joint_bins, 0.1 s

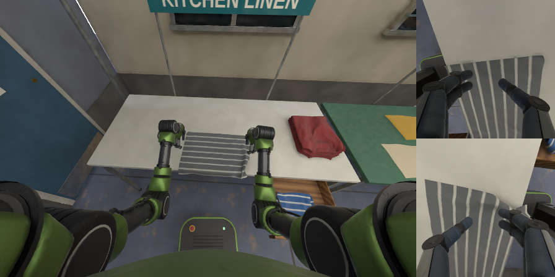R joints 6 8 104 8 -75 167, 563 -257 901, -4 0 -100, -99 -13 4, 44, tips 0 -31 146, 12 30 147, -12 30 147. L joints -3 13 97 9 -73 166, 600 174 902, -4 1 -100, 95 -31 -4, 44, tips 0 31 145, 12 -30 147, -12 -30 147. Torso joints 659. Base. Head 0 55. Camera 107 0 1654, 57 0 -82, 0 -100 0

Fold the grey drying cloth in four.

128 128 128 128 129 128 90 128 128 128 128 128 128 128 128 128 128 128 128 128 129 128 90 128 128 128 128 128 128 128 128 128 125 128 128 128 128 128
